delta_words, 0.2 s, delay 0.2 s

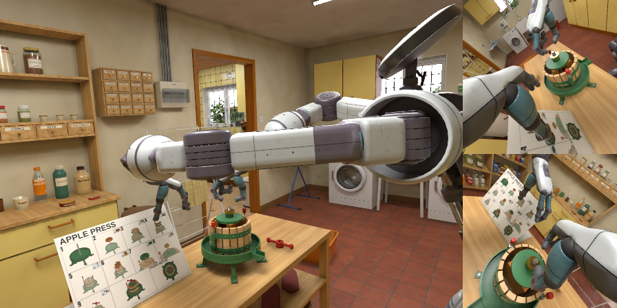R -26 355 1157, -5 100 0, -98 -5 20, 29, tips 23 24 134, 24 92 136, 9 55 85. L -250 361 1088, 1 100 1, -65 1 -76, 119, tips 21 14 152, 34 -130 153, 9 -130 154. Camera 628, -1 14 99, 100 5 0

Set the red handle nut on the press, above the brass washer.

R up 1 away 1 tipaway 0 open 2t500500500i500501500m500499507 L right 0t500500500i500500500m500500500
